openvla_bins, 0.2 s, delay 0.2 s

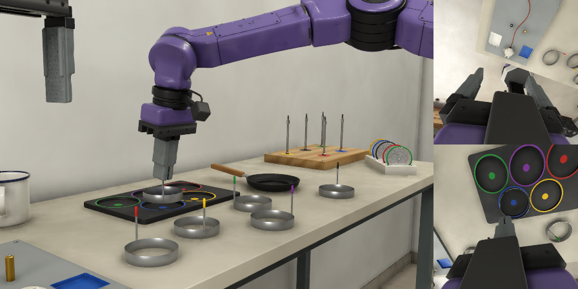R -96 49 880, -13 96 25, 66 -10 75, 2. L -188 -49 456, 0 99 13, 50 -11 86, 94. Camera 250, 1 -99 -14

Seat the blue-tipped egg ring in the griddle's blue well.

128 131 129 128 128 128 0 128 128 128 128 128 128 255
